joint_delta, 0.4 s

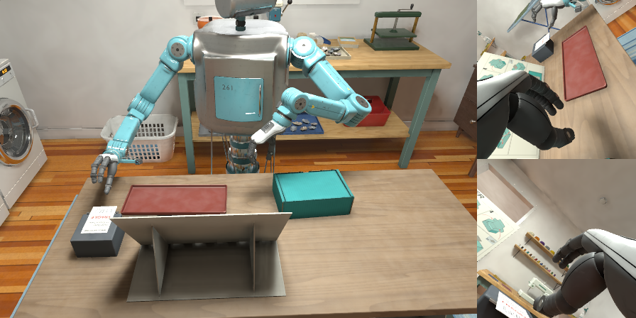R joints 19 38 -14 82 27 17 12, 637 -366 929, 90 14 -41, 40 6 91, 62, tips 15 8 124, 21 85 125, 4 85 125. L joints 57 43 -49 120 64 -75 4, 458 117 946, 3 2 -100, -54 84 0, 34, tips 15 -22 124, 22 -71 125, 4 -71 125. Torso joints 289. Base. Camera 1395 159 1592, -82 -11 -57, -13 99 0

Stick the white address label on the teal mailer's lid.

R499498502502500498498500t500500500i500500500m500500501 L499502501501501502499499t500500500i500499500m500500500 B500503501
